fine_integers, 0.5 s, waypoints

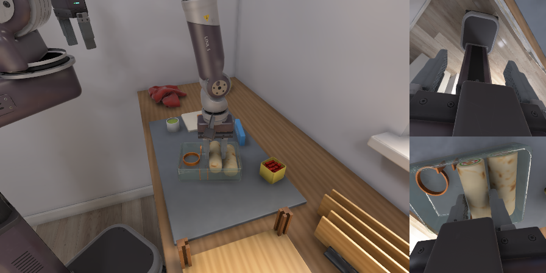R 329 -414 71, 0 0 -100, 56 -83 0, 38. L 281 54 347, 0 0 -100, 0 -100 0, 94. Base. Camera -95 -681 494, 66 47 -58, 56 -82 -3
32886,-41390,7128,30029,9177,35,3765,28144,5428,34719,-31404,1,26,9400,0,0,0

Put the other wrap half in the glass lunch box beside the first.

32864,-41439,6873,30022,9179,44,4066,28144,5441,34718,-31410,1,40,9400,12,4,1
